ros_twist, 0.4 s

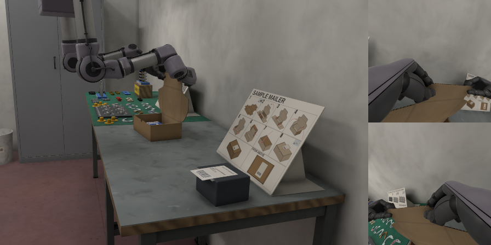R 488 -86 277, 4 89 -45, 100 0 9, 0, tips 15 40 124, 21 54 125, 5 52 124, -12 41 58, -27 38 54. L 487 94 276, 5 -89 -45, -100 -1 -9, 0, tips 15 -39 124, 21 -52 126, 5 -51 125, -12 -42 57, -28 -39 52. Base. Camera -159 -1442 420, 43 87 -23, 90 -44 3

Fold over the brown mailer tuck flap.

right_twist: {linear: {x: -0.009, y: 0.001, z: -0.001}, angular: {x: -0.03, y: -0.28, z: 0.00}}
right_gripper: {position: 0.000}
right_thumb: {thumb_x: 0.000, thumb_y: 0.000, thumb_z: 0.000}
right_index: {index_x: 0.000, index_y: 0.000, index_z: 0.000}
right_middle: {middle_x: 0.000, middle_y: 0.000, middle_z: 0.000}
right_ring: {ring_x: 0.000, ring_y: 0.000, ring_z: 0.000}
right_little: {little_x: 0.000, little_y: 0.002, little_z: -0.004}
left_twist: {linear: {x: -0.008, y: 0.001, z: 0.003}, angular: {x: 0.03, y: -0.28, z: 0.00}}
left_gripper: {position: 0.000}
left_thumb: {thumb_x: 0.000, thumb_y: 0.000, thumb_z: 0.000}
left_index: {index_x: 0.000, index_y: 0.000, index_z: 0.000}
left_middle: {middle_x: 0.000, middle_y: 0.000, middle_z: 0.000}
left_ring: {ring_x: 0.000, ring_y: -0.003, ring_z: -0.003}
left_little: {little_x: 0.000, little_y: 0.000, little_z: 0.000}
cmd_vel: {linear: {x: 0.000, y: 0.000}, angular: {z: 0.000}}
